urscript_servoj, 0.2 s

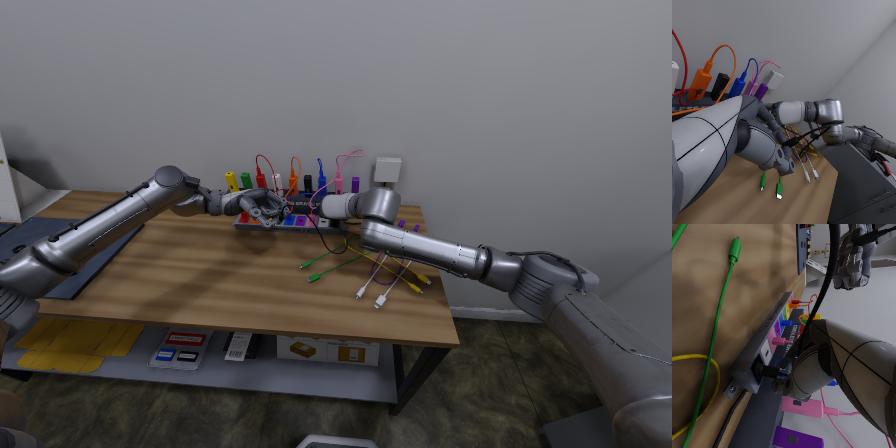R joints 56 31 -65 99 28 -40 -18, 723 56 68, 75 6 -66, -3 100 5, 9, tips 16 32 134, 17 68 135, 6 47 80, -11 44 72. L joints 35 63 -29 105 131 -51 16, 572 173 159, -47 -82 -34, -87 50 -1, 0, tips 18 -41 122, 19 -62 123, 7 -49 68, -11 -46 60. Torso joints 651. Base. Head 4 42. Camera 139 8 556, 74 5 -68, 7 -100 0
servoj([0.9797, 0.5450, -1.1320, 1.7365, 0.4827, -0.6982, -0.3080]) # right
rq_move(233) # right
set_thumb([0.016, 0.032, 0.134]) # right
set_index([0.017, 0.068, 0.135]) # right
set_middle([0.006, 0.047, 0.080]) # right
set_ring([-0.011, 0.044, 0.072]) # right
servoj([0.6152, 1.0935, -0.5111, 1.8303, 2.2946, -0.8839, 0.2818]) # left
rq_move(255) # left
set_thumb([0.018, -0.041, 0.122]) # left
set_index([0.019, -0.062, 0.123]) # left
set_middle([0.007, -0.049, 0.068]) # left
set_ring([-0.011, -0.046, 0.060]) # left
set_torso([0.651])
set_base([0.000, 0.000, 0.0000])
set_head([0.0742, 0.7369])

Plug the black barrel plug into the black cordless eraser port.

servoj([0.9810, 0.5460, -1.1316, 1.7371, 0.4843, -0.6983, -0.3083]) # right
rq_move(245) # right
set_thumb([0.016, 0.036, 0.134]) # right
set_index([0.017, 0.064, 0.135]) # right
set_thumb([0.021, -0.050, 0.118]) # left
set_index([0.021, -0.053, 0.118]) # left
set_middle([0.007, -0.048, 0.068]) # left
set_base([0.000, 0.000, 0.0001])
set_head([0.0730, 0.7369])
